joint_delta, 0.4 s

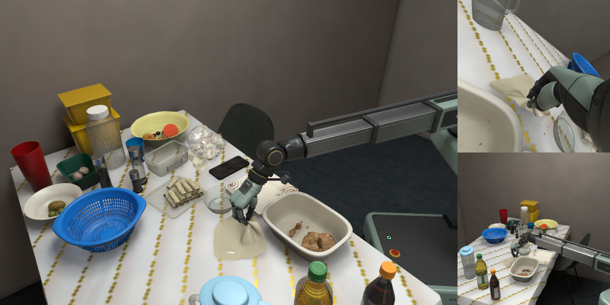R joints -24 89 216 216 11 -54 -19, 885 422 817, 0 -1 -100, 77 63 0, 0, tips 15 39 125, 24 51 125, 6 49 126, -10 43 56. Torso joints 524. Camera 822 1217 1614, 11 -82 -56, -99 -10 -5

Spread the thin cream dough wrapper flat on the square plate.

R556504496496656407207500t501515495i499495498m500491496r500499500
